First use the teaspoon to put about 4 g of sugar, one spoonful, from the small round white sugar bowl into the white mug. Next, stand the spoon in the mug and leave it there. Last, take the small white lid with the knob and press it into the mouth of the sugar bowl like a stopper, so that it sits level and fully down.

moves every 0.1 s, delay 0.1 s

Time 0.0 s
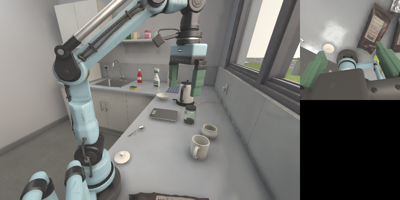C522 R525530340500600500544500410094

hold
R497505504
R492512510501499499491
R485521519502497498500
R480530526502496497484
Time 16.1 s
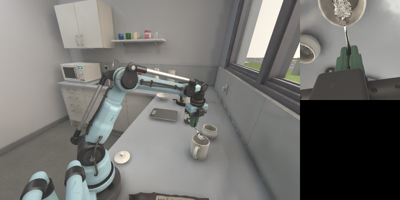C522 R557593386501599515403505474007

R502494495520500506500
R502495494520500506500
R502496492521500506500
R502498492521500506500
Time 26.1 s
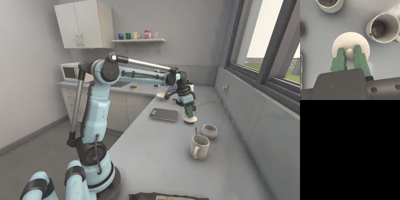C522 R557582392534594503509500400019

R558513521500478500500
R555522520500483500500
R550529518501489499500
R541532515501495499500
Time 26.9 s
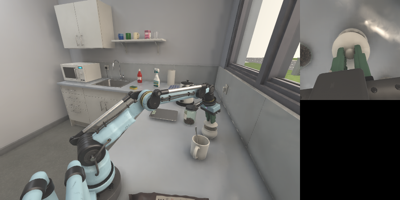C522 R592599405531594513539500408019

hold
hold
hold
R499501500
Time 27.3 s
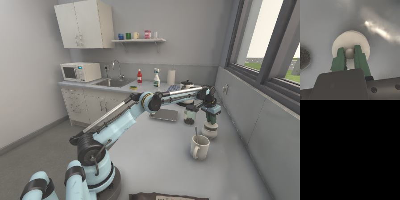C522 R592600405531594513539500408019

R499503499
R499504499
R500505499
R500505500
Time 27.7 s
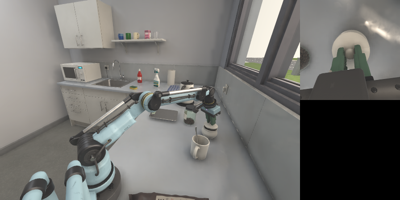C522 R592602405532594513539500408019

R500505500
R500504500
R500504500
R500504500
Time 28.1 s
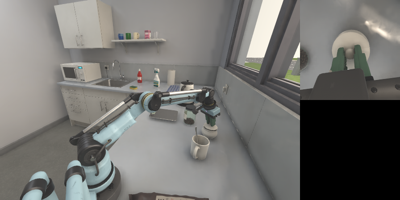C522 R592604405531594513539500408019

R500504500
R500504500
R500504500
R500503500
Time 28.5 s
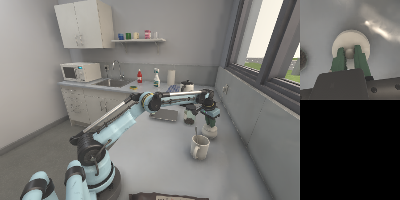C522 R592605405531594513539500408019

R500504500
hold
R501505500
R501506500
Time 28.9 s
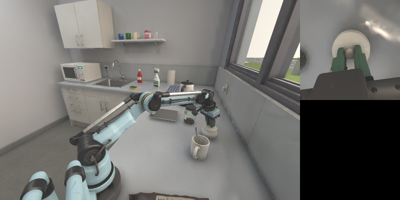C522 R592606405532594514539500408019

hold
hold
R501503500
R501501500500499500518
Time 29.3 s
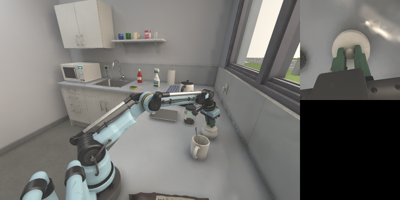C522 R592606405532594514539500408019

R500500500
R500500500
hold
hold
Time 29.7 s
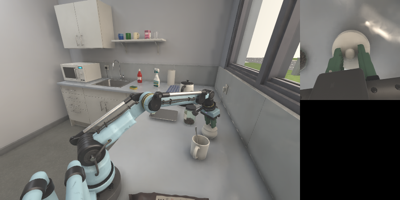C522 R592606405532594514540500408036

hold
R500499500
R500493500
R498485499500500500511
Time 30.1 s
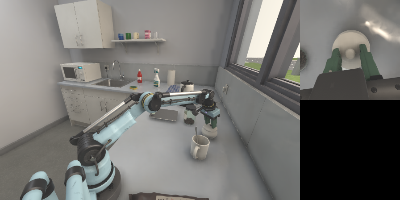C522 R592605405532594514540500408037

R493474496
R487465493500500500521
R480459489
R476459487500500500505
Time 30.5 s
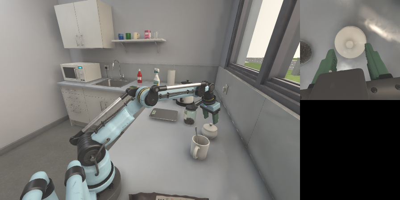C522 R589593402532594514540500408058

R479466488
R484476491
R491488495
R497496498
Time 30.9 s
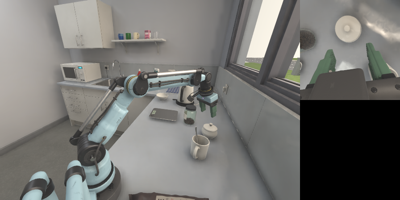C522 R581581398532594514540500408060

hold
hold
R500500500
hold
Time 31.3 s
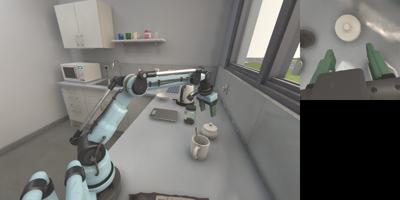C522 R580581398532594514540500408060

hold
hold
hold
hold
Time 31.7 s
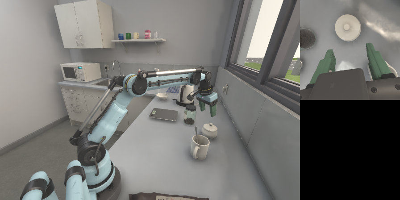C522 R580581398532594514540500408060

hold
hold
hold
hold
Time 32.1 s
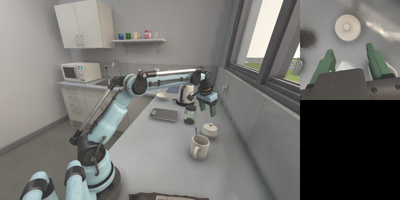C522 R580581398532594514540500408060

hold
hold
hold
hold
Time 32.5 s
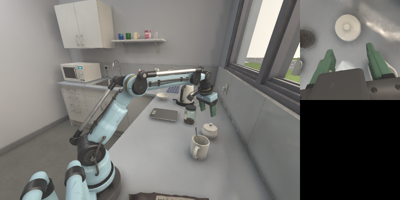C522 R580581398532594514540500408060

done
